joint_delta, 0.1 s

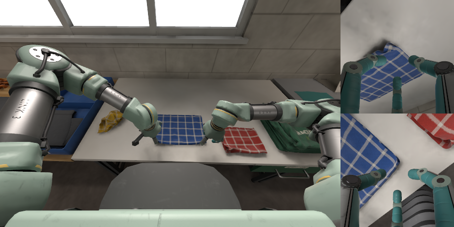R joints 81 47 -97 132 -143 101 45, 390 -192 901, 13 0 -99, -98 -18 -13, 46, tips 0 -31 147, 27 16 146, -27 16 147. L joints 103 21 -125 128 83 -76 37, 421 87 902, 29 -1 -96, 15 99 4, 47, tips 0 32 147, 27 -15 146, -27 -15 146. Torso joints 395. Base. Head 0 49. Camera 104 -1 1427, 66 0 -75, 0 -100 0

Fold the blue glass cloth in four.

R485473526492499532593502t500500500i501500500m499501500 L499512515402558559235501t500500500i501500500m499500500 B500500500
